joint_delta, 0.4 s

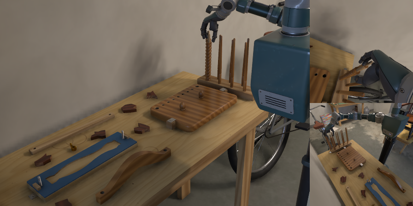R joints 73 67 -59 90 60 -71 36, 622 -400 1056, 6 -1 -100, 96 -26 6, 43, tips 15 18 124, 24 76 125, 6 76 125, -10 40 66, -21 39 60. Torso joints 697. Base. Camera -337 947 1558, 63 -63 -46, -72 -69 -5

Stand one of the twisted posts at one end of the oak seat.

R465504493504484537515501t500500500i500500500m500500500r500500500l500500500 B500500500
